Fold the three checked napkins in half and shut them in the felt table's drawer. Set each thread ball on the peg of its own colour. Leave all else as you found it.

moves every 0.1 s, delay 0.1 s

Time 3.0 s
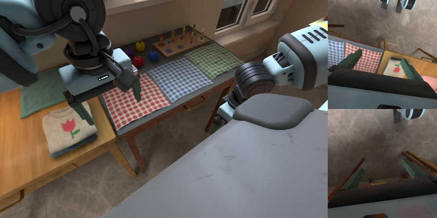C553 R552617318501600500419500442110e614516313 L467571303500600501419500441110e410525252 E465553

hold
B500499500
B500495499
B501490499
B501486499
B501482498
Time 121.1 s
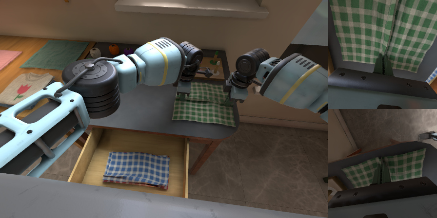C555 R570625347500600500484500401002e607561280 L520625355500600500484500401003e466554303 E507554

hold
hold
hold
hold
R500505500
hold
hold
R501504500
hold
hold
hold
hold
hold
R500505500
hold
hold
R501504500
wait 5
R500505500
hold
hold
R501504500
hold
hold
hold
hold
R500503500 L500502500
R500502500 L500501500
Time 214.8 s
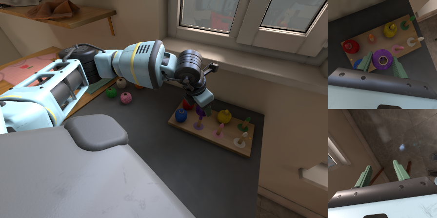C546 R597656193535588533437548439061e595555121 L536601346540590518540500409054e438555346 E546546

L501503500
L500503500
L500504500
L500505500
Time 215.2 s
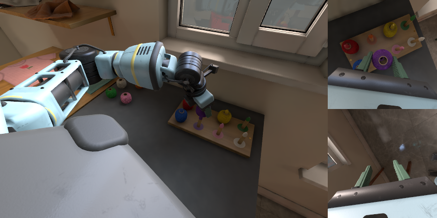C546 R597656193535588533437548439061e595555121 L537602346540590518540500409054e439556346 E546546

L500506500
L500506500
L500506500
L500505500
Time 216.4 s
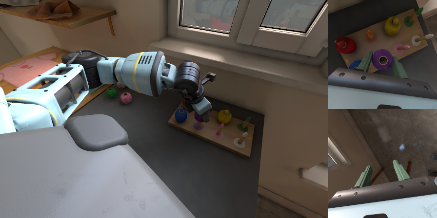C546 R597656193535588533437548439061e595555121 L537610345540590518540500408054e439559346 E546546

L500506500
L500506500
L500505500
L500505500
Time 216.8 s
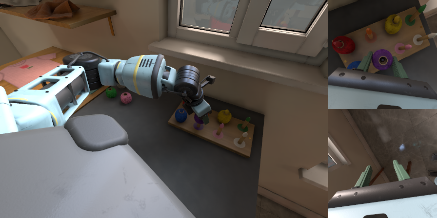C546 R597656193535588533437548439061e595555121 L537613345540590518540500408054e439560346 E546546

L500506500
L500506501
L500505500
L500505500
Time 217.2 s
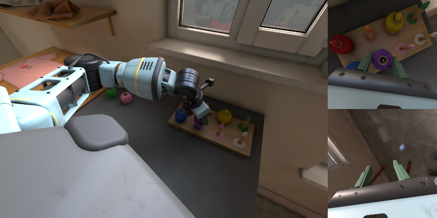C546 R597656193535588533437548439061e595555121 L537615346540590518540500408054e439561345 E546546

L500506500
L500506500
L500506500
L500505500
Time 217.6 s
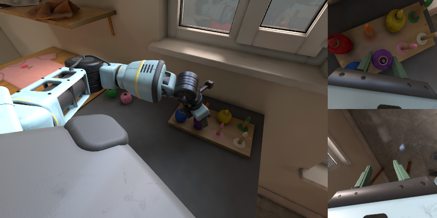C546 R597656193535588533437548439061e595555121 L537618346540590518540500408054e439562345 E546546

L500505500
L500506500
L500506500
L500505500
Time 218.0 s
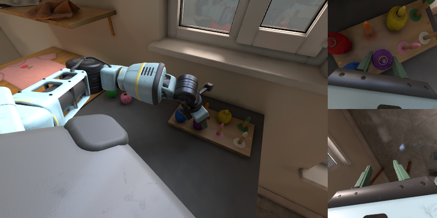C546 R597656193535588533437548439061e595555121 L537620346540590518540500408054e439563345 E546546

L500503500
hold
hold
L500500500500500500511
hold
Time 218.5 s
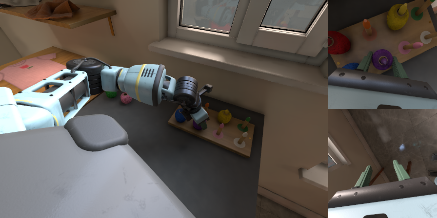C546 R597656193535588533437548439061e595555121 L537621346540590518540500408054e439564345 E546546

hold
hold
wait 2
L500497500
L500493500
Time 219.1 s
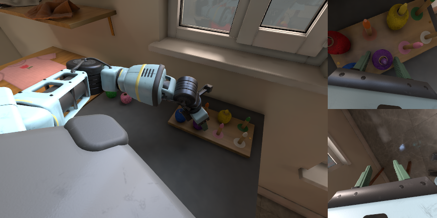C546 R597656193535588533437548439061e595555121 L537621345540590518540500408065e439564345 E546546

L500487500
L500482500
L499475501
L497469502
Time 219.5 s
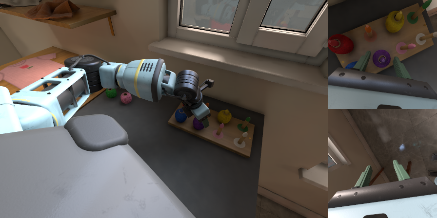C546 R597656193535588533437548439061e595555121 L537612346540590518540500408065e438561346 E546546

L493469503
L489472505500499501503
L482481509500496501500
L477491512500494500500
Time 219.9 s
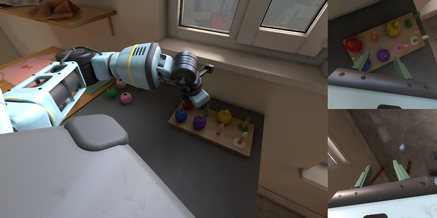C546 R597656193535588533437548439061e595555121 L531601348539590519543500410068e434556346 E546546

L472498514500492500500e474493497
L470502515500490500500e473494495
L470502515500490500500e473495494
L470502515500490500500
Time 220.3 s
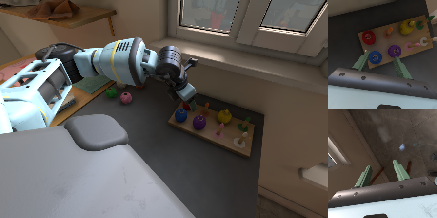C546 R597656193535588533437548439061e595555121 L519600355536590524555500416068e422553344 E546546

L470503515500490500500
L470502515500490500500
L470502515500490500500
L470502515500490500500
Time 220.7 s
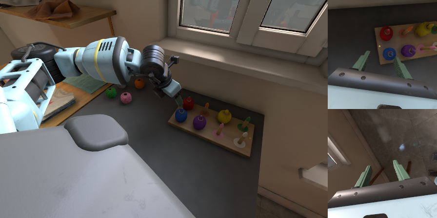C546 R597656193535588533437548439061e595555121 L505601361533590530567500426068e411551340 E546546

L469503515500490501500
L469502515500490501503
L470502515500490500500
L470502515500490500500
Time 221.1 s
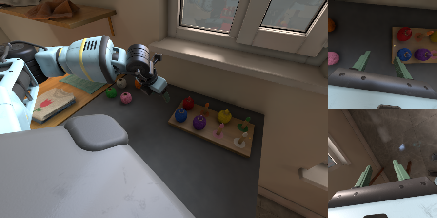C546 R597656193535588533437548439061e595555121 L491602368527590534578500437068e401549336 E546546

L470502515500490500500
L470502514500490500500
L469502514500490500500
L469502515500490500500
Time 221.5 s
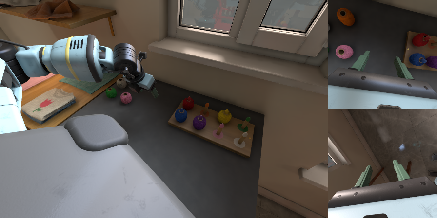C546 R597656193535588533437548439061e595555121 L478603374522590538586500450071e393546330 E546546

L469503515500490500500
L470503515500490500500
L470502514500490500500
L470503514500491500500
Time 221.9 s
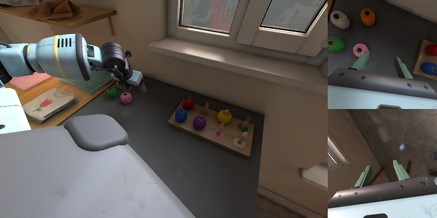C546 R597656193535588533437548439061e595555121 L464604381516590541593500464071e387543326 E546546

L471508513500494501500
L473512513500497500500
L479513511500498500500e493499494
L484511508e496501496
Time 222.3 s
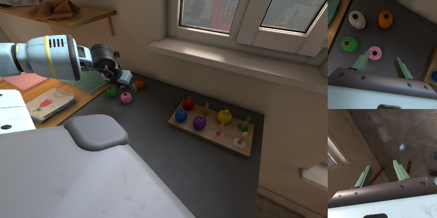C546 R597656193535588533437548439061e595555121 L453609386513590541595500470071e384541322 E546546

L490507505e498501498
L493505503
hold
hold
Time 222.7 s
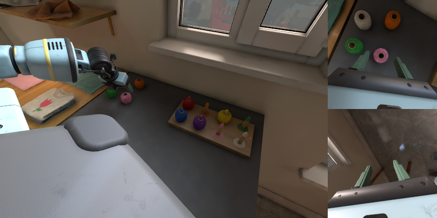C546 R597656193535588533437548439061e595555121 L449611388513590542595500470071e383541321 E546546

hold
L500501500
L500503501
L500507502
L501510502
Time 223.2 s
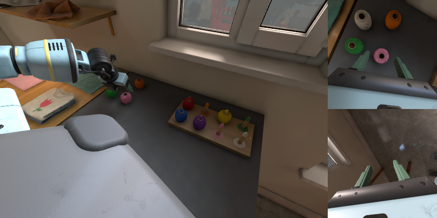C546 R597656193535588533437548439061e595555121 L449613389513590542595500470071e383541322 E546546

L501513502
L501516502500501500497
L501518502
L500517502
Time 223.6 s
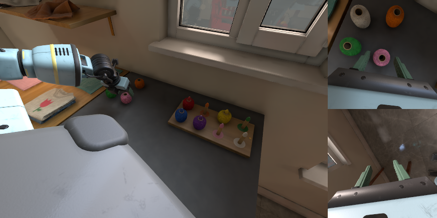C546 R597656193535588533437548439061e595555121 L450619390513590542595500469068e385543324 E546546

L500514500
L500511500
L500507500
L500504500
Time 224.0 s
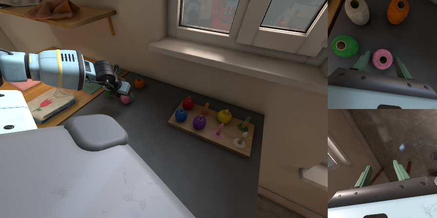C546 R597656193535588533437548439061e595555121 L450624390513590542595500469068e386544325 E546546

L500502500
hold
hold
L500500500500500500497
hold
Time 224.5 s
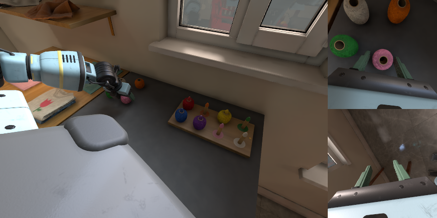C546 R597656193535588533437548439061e595555121 L450625390513590542595500469068e386544325 E546546

hold
L500500500500500500497
hold
L500500500500500500497
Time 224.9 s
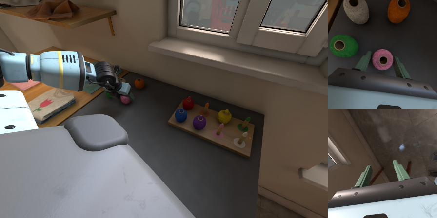C546 R597656193535588533437548439061e595555121 L450625390513590542595500469062e386544325 E546546

hold
L500500500500500500497
hold
L500500500500500500497
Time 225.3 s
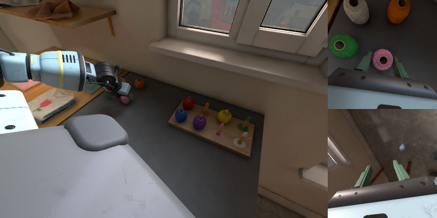C546 R597656193535588533437548439061e595555121 L450625390513590542595500469056e387544325 E546546

hold
L500500500500500500497
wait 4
L500497500
L500494499
L501488499
